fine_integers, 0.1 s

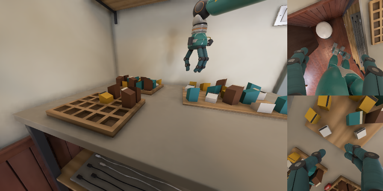R 521 -475 943, 0 0 -100, -99 14 0, 46, tips 0 -32 146, 12 31 147, -12 31 147. L 300 220 1074, 1 0 -100, 38 -93 0, 126, tips 0 75 145, 12 -74 147, -12 -74 147. Base. Head -26 20. Camera 183 -41 979, 85 -41 -34, -44 -90 0
52063,-47471,94348,-20570,23736,21,4583,0,-3217,14576,1151,3081,14713,-1152,3070,14663,29967,22000,107361,30820,6055,159,12610,0,7514,14544,1151,-7404,14655,-1152,-7405,14655,0,0,0,-4512,3483

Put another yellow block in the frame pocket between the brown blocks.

52506,-53687,94248,-18624,25248,-105,4600,0,-3274,14576,1151,3054,14712,-1151,3090,14661,29981,21997,107354,30827,6054,154,12610,0,7515,14544,1151,-7404,14655,-1152,-7404,14655,-13,-8,0,-4512,3481
